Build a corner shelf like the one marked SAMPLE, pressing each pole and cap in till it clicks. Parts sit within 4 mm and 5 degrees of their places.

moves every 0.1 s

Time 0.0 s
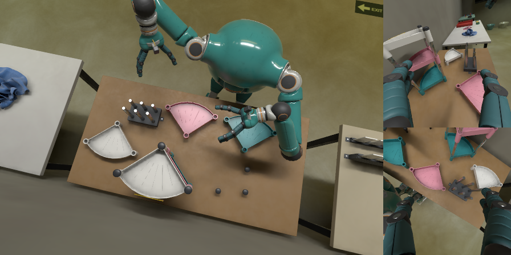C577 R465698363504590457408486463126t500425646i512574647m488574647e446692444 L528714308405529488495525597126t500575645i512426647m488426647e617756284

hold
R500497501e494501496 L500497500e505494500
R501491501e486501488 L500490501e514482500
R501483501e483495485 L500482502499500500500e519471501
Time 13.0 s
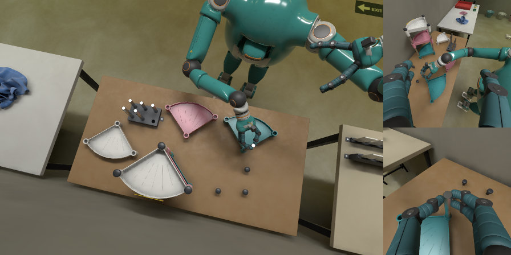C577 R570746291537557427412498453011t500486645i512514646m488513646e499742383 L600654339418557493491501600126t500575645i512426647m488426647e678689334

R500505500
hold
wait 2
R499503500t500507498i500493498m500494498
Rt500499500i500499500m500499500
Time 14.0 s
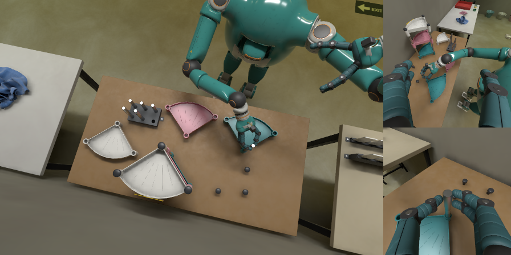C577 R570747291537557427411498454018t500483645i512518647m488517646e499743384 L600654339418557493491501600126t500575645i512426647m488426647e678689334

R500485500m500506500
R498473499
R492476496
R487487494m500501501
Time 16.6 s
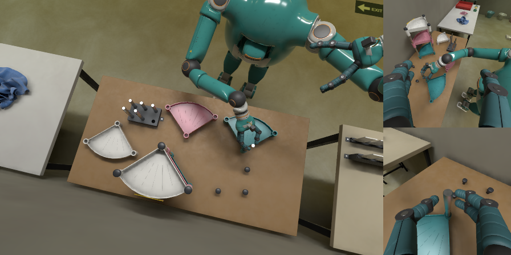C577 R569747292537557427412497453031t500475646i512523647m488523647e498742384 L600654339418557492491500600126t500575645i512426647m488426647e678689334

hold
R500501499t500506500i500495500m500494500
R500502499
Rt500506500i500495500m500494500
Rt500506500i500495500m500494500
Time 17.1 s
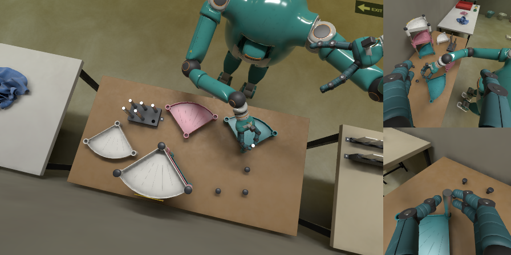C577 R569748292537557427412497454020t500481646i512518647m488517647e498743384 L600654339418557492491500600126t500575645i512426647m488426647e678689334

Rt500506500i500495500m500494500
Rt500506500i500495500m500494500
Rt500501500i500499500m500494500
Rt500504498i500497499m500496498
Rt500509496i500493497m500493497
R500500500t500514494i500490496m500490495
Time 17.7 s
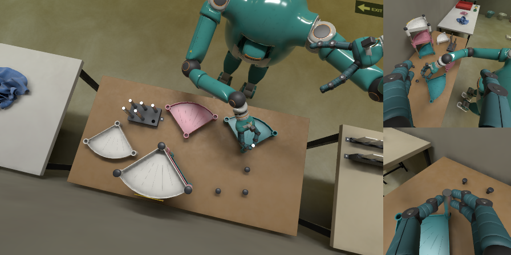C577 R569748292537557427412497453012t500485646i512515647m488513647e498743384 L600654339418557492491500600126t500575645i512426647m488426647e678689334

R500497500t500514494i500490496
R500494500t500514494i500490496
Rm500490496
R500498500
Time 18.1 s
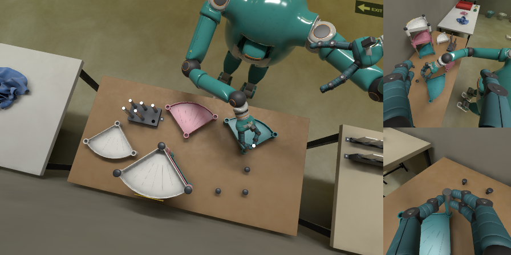C577 R569746292537558427412497453008t500487645i512515646m488510646e498742384 L600654339418557492491500600126t500575645i512426647m488426647e678689334

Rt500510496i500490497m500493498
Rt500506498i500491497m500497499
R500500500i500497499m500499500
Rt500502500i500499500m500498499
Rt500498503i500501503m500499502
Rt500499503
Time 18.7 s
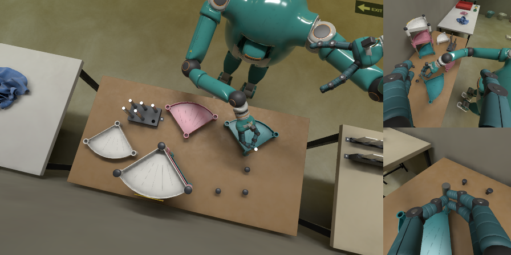C577 R569746292537557427412498453000t500494644i512508645m488505645e498742384 L600654339418557492491500600126t500575645i512426647m488426647e678689334

Rt500487503i500509502m500511502
Rt500482501i500515500m500518500
Ri500514500
hold
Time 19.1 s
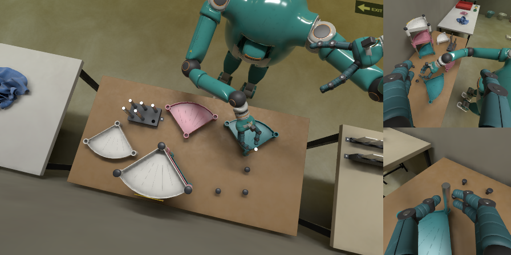C577 R569746292537557427412497453026t500478646i512521646m488520646e498742384 L600654339418557492491500600126t500575645i512426647m488426647e678689334

Rt500497500
hold
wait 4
R501500499
R502501496
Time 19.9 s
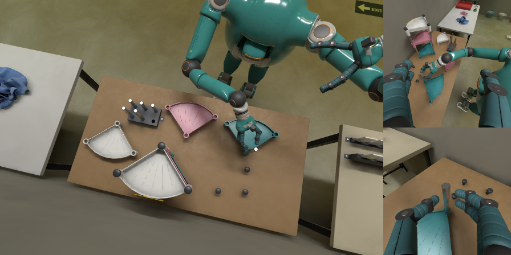C577 R570746291537557427412498453030t500476646i512523647m488523646e498742384 L600654339418557492491500600126t500575645i512426647m488426647e678689334

R504501494
R506502492
R506502491
R504502493
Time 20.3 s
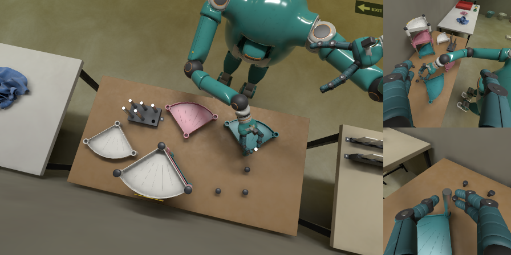C577 R572747288537558427412498453030t500476646i512523647m488523646e501741382 L600654339418557492491500600126t500575645i512426647m488426647e678689334

R503501496
hold
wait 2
R500501500t500505500i500495500m500496501
R501502500
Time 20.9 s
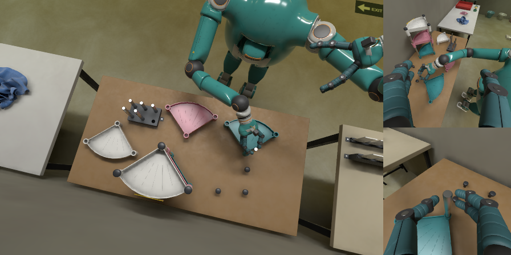C577 R572747287537557427412498453029t500477646i512522647m488523646e502740381 L600654339418557492491500600126t500575645i512426647m488426647e678689334

Rt500505500i500495500m500496500
Rt500505500i500495500m500494500
Rt500505500i500495500m500494500
Rt500505500i500495500
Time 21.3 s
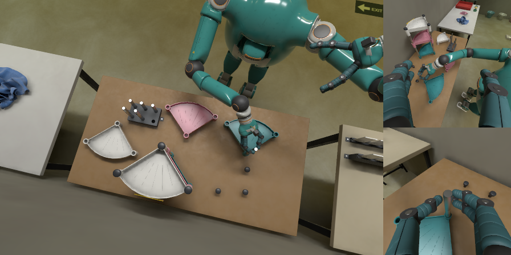C577 R573748287537557427412498453016t500483646i512517647m488517647e502740381 L600654339418557492491500600126t500575645i512426647m488426647e678689334

Rt500505500i500499500m500494500
Rt500501500m500494500
Rt500504498i500496498m500497498
Rt500509496i500491497m500494497
R500497499t500514494i500488496m500491496
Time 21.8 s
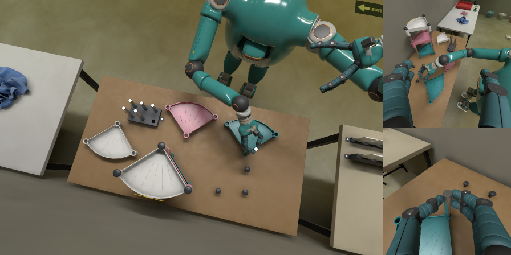C577 R573748287537558427412498453012t500485646i512515646m488514647e502740381 L600654339418557492491500600126t500575645i512426647m488426647e678689334

R500493500m500490496
R500494500
hold
R500499500
R500499500
hold
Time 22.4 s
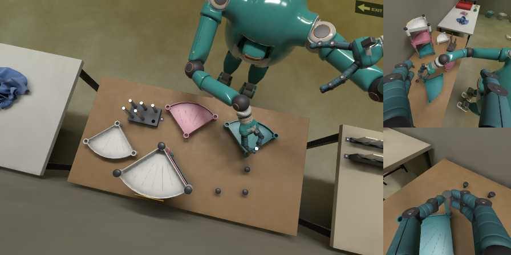C577 R573746287537558427412497453011t500486645i512514646m488514647e502739381 L600654339418557492491500600126t500575645i512426647m488426647e678689334

hold
R500503500t500507497i500495498m500495498
R500506500t500501500i500499500m500499500
R500506500t500498500i500501500m500502500
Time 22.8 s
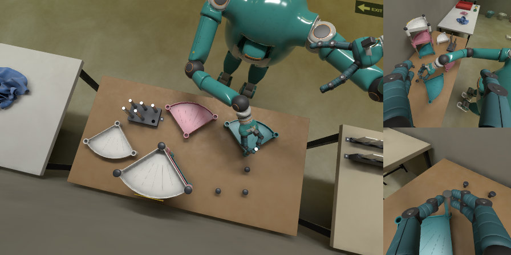C577 R573747287537557427412498453013t500485646i512515647m488514647e502740381 L600654339418557492491500600126t500575645i512426647m488426647e678689334

R500501501t500497500i500502500m500503500
R499493503t500496500i500503500m500504500
R497486506t500492500i500508500m500508500
R495483507t500486500i500515500m500514500e495497501
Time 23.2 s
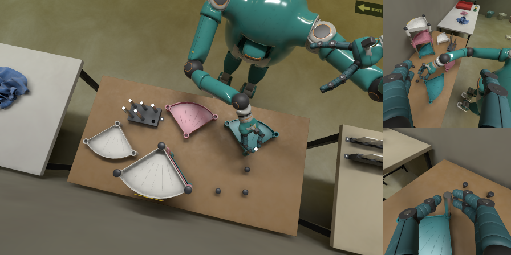C577 R572743289537557427412497453024t500479646i512520647m488520647e501739381 L600654339418557492491500600126t500575645i512426647m488426647e678689334

R491485508i500512500m500512500
R482490510
R473494512500501500500
R462497514
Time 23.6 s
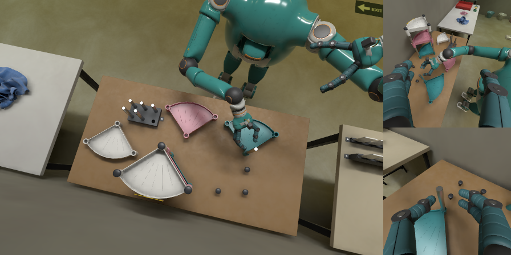C577 R563739293536557426411497454044t500469646i512530647m488530647e495739384 L600654339418557492491500600126t500575645i512426647m488426647e678689334

R455499517500501500500
R452499519500502500500
R451500519500503500500e469507528
R450500519500504500500
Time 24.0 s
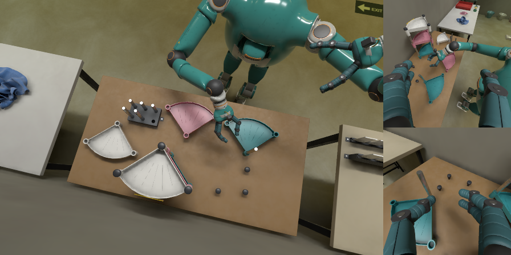C577 R541739301533557425410497458045t500469646i512530647m488530647e480741395 L600654339418557492491500600126t500575645i512426647m488426647e678689334

R450501519500504500500
R451500518500505500500
R451501518500507500500
R451501518500508500500
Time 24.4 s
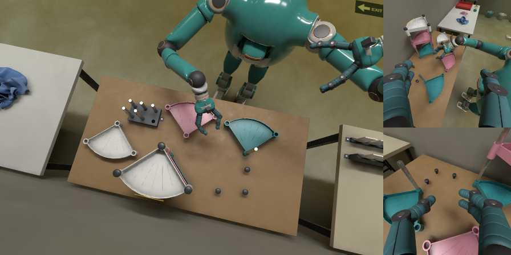C577 R519739309526557422406497466045t500469646i512530647m488530647e468741409 L600654339418557492491500600126t500575645i512426647m488426647e678689334

R450501518500509500500e481501534
R450501518500510500500e484502533
R451502518499511500500
R451503518499513500500
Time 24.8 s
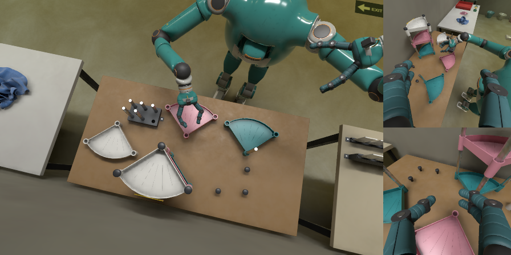C577 R497740317514556418402497481045t500469646i512530647m488530647e460742424 L600654339418557492491500600126t500575645i512426647m488426647e678689334

R452502518499515500500
R452503519500516499500
R452504519500517499500
R453504518499518500500
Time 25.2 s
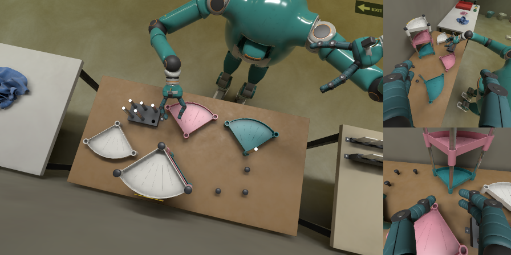C577 R475741325494555417400498506045t500469646i512530647m488530647e456741437 L600654339418557492491500600126t500575645i512426647m488426647e678689334

R454504517499519501500e498504520
R455504517499519500500
R455505517499518500500
R454505516499518500500
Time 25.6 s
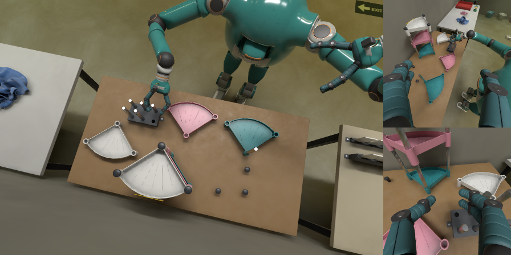C577 R454743332472554420406499533045t500469646i512530647m488530647e455742445 L600654339418557492491500600126t500575645i512426647m488426647e678689334

R455505515499517500500
R460505513500514500500
R466505511500511500500
R476505507500508501500
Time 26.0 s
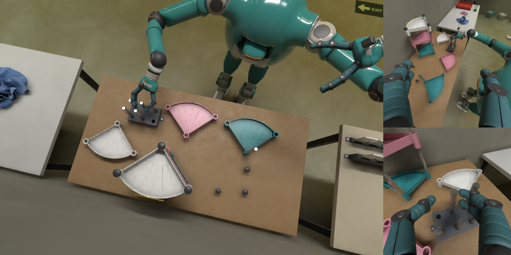C577 R437746338457553427414500551045t500469646i512530647m488530647e455742450 L600654339418557492491500600126t500575645i512426647m488426647e678689334

R485505503
R493503500500502500500
R498501500
hold
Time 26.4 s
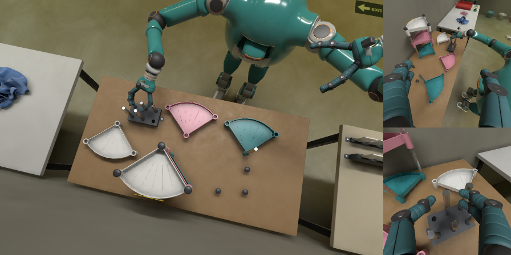C577 R435747338455553428415500553045t500469646i512530647m488530647e455742450 L600654339418557492491500600126t500575645i512426647m488426647e678689334

hold
hold
R497507494t500506500i500494500m500495500
R494513490
R494513490i500494500m500495500
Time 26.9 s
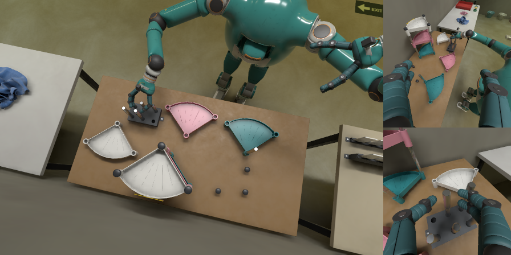C577 R433749336455553428415500553038t500473646i512527647m488527647e455743449 L600654339418557492491500600126t500575645i512426647m488426647e678689334

R495509492t500506500i500494500m500495500
R497505496t500506500i500494500m500495500
R500502499t500506500i500494500m500495500e502504499
Rt500506500i500494500m500495500e502504499
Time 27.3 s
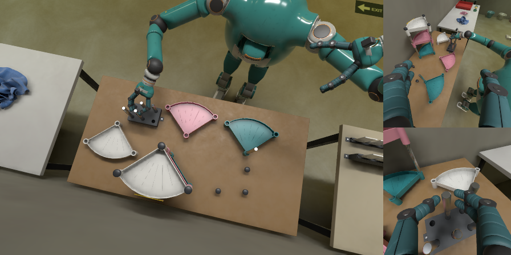C577 R432752334455553428415500553025t500479646i512520647m488522647e456745447 L600654339418557492491500600126t500575645i512426647m488426647e678689334

Rt500506500i500494500m500495500
Rt500506500i500494500m500495500
Rt500506500i500494500m500494500
Rt500501500i500499500m500494500
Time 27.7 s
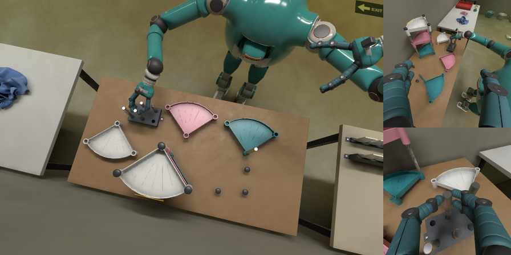C577 R432752333455553428415500553014t500485646i512516648m488516647e456745447 L600654339418557492491500600126t500575645i512426647m488426647e678689334

Ri500499499m500494500
Rt500506498i500494498m500497499
Rt500513495i500490496m500494497
Rt500519492i500486495m500490495
R499499500t500519491i500485494m500488495
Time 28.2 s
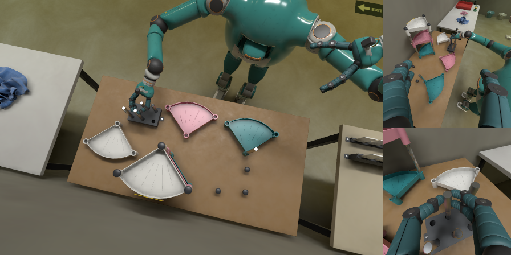C577 R432752334455553428415500553011t500486646i512514647m488514647e456745447 L600654339418557492491500600126t500575645i512426647m488426647e678689334

R499491500
R500482499t500517492
R500475499
R501473499
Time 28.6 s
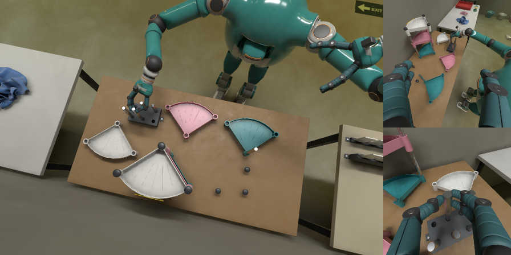C577 R432744333455553428415500553011t500487646i512514647m488514647e455742445 L600654339418557492491500600126t500575645i512426647m488426647e678689334

R506478499500498500500
R513485498500495500500
R524491497500491500500
R533493496500487500500
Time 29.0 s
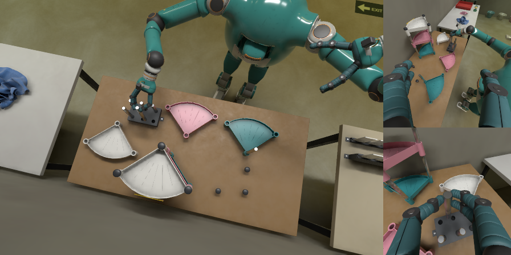C577 R440738332462553424410500545010t500487646i512514647m488514647e454738444 L600654339418557492491500600126t500575645i512426647m488426647e678689334

R539494495500484500500
R540495495500482500500e500500500
R539496495500482500500
R538496494500481499500
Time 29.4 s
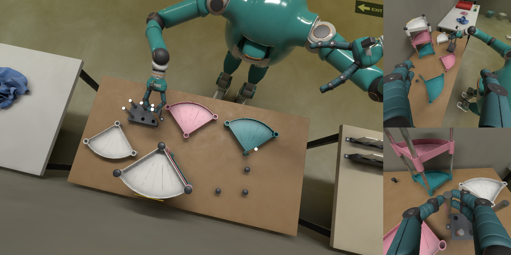C577 R458736330483553417402499520010t500487646i512514647m488514647e453738445 L600654339418557492491500600126t500575645i512426647m488426647e678689334

R537496494500481500500
R536497495500481500500
R536497495501481500500
R535497495501481500500
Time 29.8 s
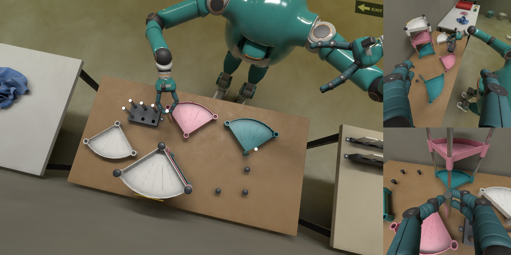C577 R475734328507554416400498491010t500487646i512514647m488514647e453736443 L600654339418557492491500600126t500575645i512426647m488426647e678689334

R536497494500481499500
R537497494500481499500
R538497494500482500500
R539497493500482500500e507504478
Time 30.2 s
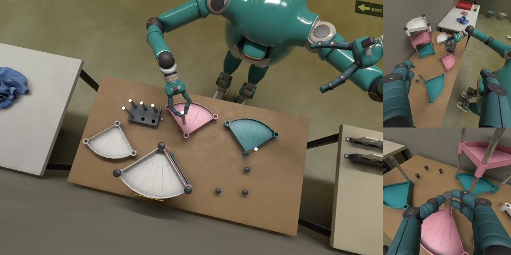C577 R492733326530554422407498463010t500487646i512514647m488514647e454736437 L600654339418557492491500600126t500575645i512426647m488426647e678689334

R542497493501481500500e508505474
R544497492500481500500
R547498492500481500500
R549496491500482500500
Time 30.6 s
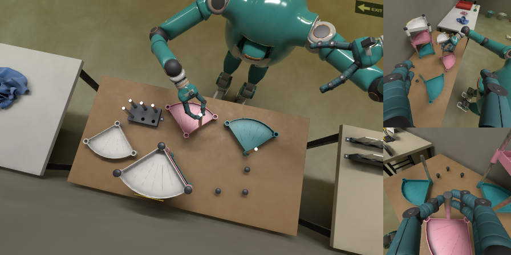C577 R512732323551555434421498438010t500487646i512514647m488514647e458738424 L600654339418557492491500600126t500575645i512426647m488426647e678689334

R551497492501483500500
R552498492501484499500
R553500492500485500500
R553501493500486500500
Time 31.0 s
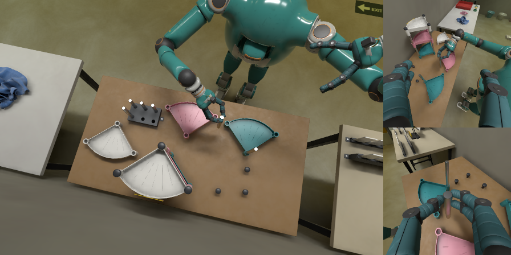C577 R536732320565555448438499421010t500487646i512514647m488514647e466738409 L600654339418557492491500600126t500575645i512426647m488426647e678689334

R553501493500488500500
R554500493500490500500
R554500493500492500500
R553500493500493500500
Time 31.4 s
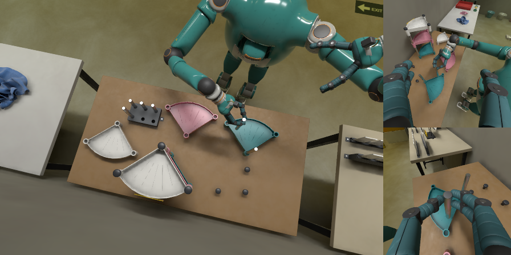C577 R559732318572556459451499413010t500487646i512514647m488514647e477737396 L600654339418557492491500600126t500575645i512426647m488426647e678689334

R553501493500493500500
R553501493500494500500
R554501493500496499500e535499476
R554501493500497499500e537498478
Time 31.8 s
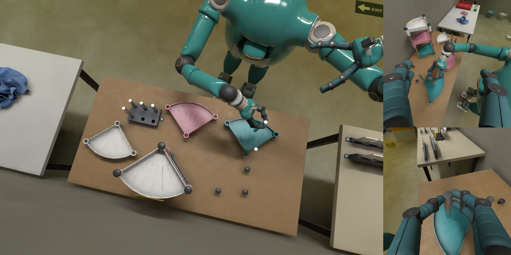C577 R583732315575556465458500409010t500487646i512514647m488514647e491736385 L600654339418557492491500600126t500575645i512426647m488426647e678689334

R554502493500497500500e537496480
R552501494499497500500e537494482
R548503494
R541503495500499500500i500486495m500487495
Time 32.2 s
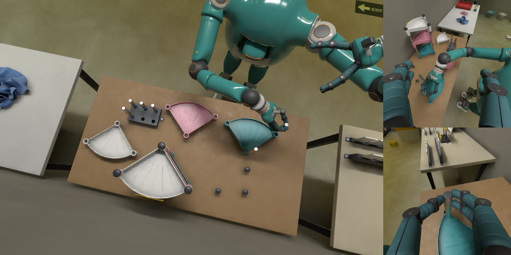C577 R605733312577556468462499408010t500487646i512514647m488514647e507733377 L600654339418557492491500600126t500575645i512426647m488426647e678689334

R529506497
R518508498
R509509499
R503509500
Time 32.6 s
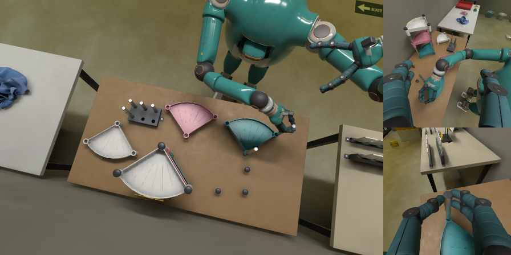C577 R613737312577556468462500407010t500487646i512514647m488514647e514733375 L600654339418557492491500600126t500575645i512426647m488426647e678689334

R500506500
R499502500
hold
hold
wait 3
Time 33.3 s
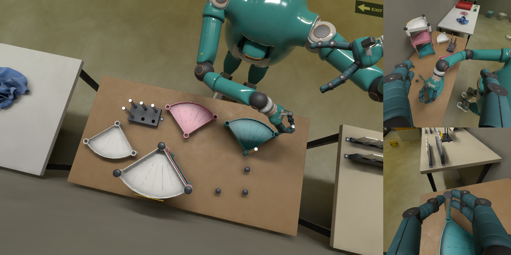C577 R612738312577556468462500408010t500487646i512514647m488514647e514734375 L600654339418557492491500600126t500575645i512426647m488426647e678689334

R499504501499500501500
R499508502498500502500
R499509502
R500509501
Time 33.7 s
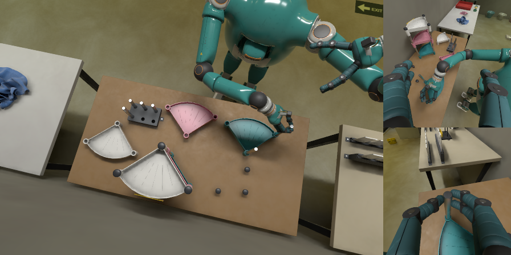C577 R612741312576556467462497408010t500487646i512514647m488514647e513735376 L600654339418557492491500600126t500575645i512426647m488426647e678689334

R500510500
R500511500
R500511500
R500509500
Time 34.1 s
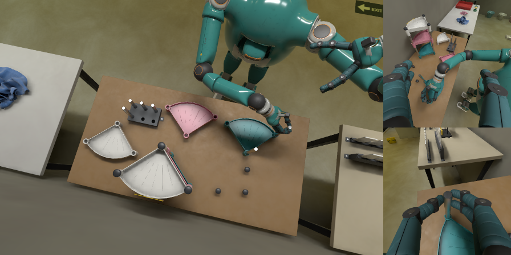C577 R612746312576556467462497408010t500487646i512514647m488514647e513738377 L600654339418557492491500600126t500575645i512426647m488426647e678689334

R500505500
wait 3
Rt500508497i500493498m500493498
R500501500t500501500i500499500m500499500
Rt500498500i500501500m500501500
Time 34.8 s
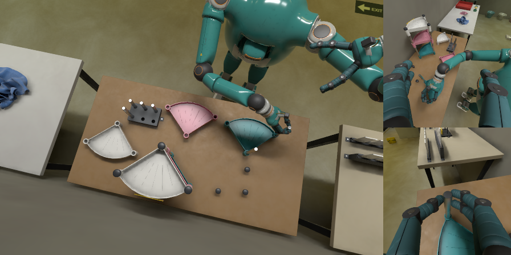C577 R612747312576556467462497408013t500485646i512515648m488514647e513739377 L600654339418557492491500600126t500575645i512426647m488426647e678689334

Rt500497500i500503500m500503500
Rt500497499i500504499m500504499
R500498500t500492499i500508499m500508499
R500486500m500507500
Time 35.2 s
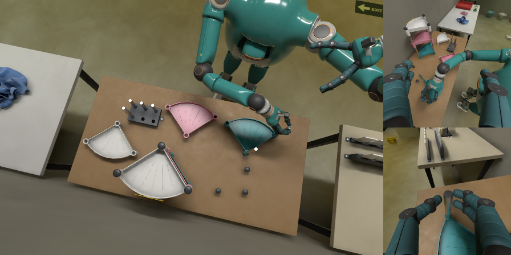C577 R612746312576556467462497408023t500480645i512520647m488520646e513739377 L600654339418557492491500600126t500575645i512426647m488426647e678689334

R499474499t500494500i500504500
R497477493
R494487487
R494498488
